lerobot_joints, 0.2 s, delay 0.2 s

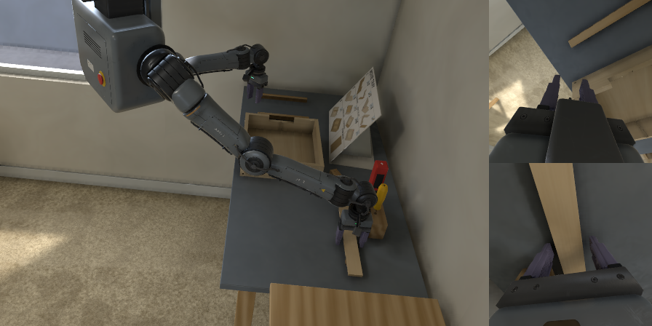R joints 35 31 33 34 -13 -80 -83, 485 -664 24, 0 0 -100, -79 62 0, 70. L joints 43 -7 -7 53 -4 -97 26, 648 130 125, 0 0 -100, 20 -98 0, 40. Torso joints 501. Base. Camera -529 -1327 1192, 49 62 -61, 82 -57 8
{"right_j1.pos": 35.3, "right_j2.pos": 30.8, "right_j3.pos": 32.8, "right_j4.pos": 34.2, "right_j5.pos": -12.7, "right_j6.pos": -79.5, "right_j7.pos": -83.3, "right_grip.pos": 75, "left_j1.pos": 43.4, "left_j2.pos": -7.4, "left_j3.pos": -6.8, "left_j4.pos": 53.0, "left_j5.pos": -4.3, "left_j6.pos": -97.2, "left_j7.pos": 25.8, "left_grip.pos": 43, "t1.pos": 500.8, "forward.pos": 0.0, "left.pos": 0.0, "turn_left.pos": 0.0}

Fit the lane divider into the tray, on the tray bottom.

{"right_j1.pos": 35.5, "right_j2.pos": 30.8, "right_j3.pos": 32.7, "right_j4.pos": 33.9, "right_j5.pos": -12.7, "right_j6.pos": -79.4, "right_j7.pos": -83.3, "right_grip.pos": 32, "left_j1.pos": 43.4, "left_j2.pos": -7.4, "left_j3.pos": -6.8, "left_j4.pos": 53.0, "left_j5.pos": -4.3, "left_j6.pos": -97.2, "left_j7.pos": 25.8, "left_grip.pos": 43, "t1.pos": 500.8, "forward.pos": 0.0, "left.pos": 0.2, "turn_left.pos": 0.0}
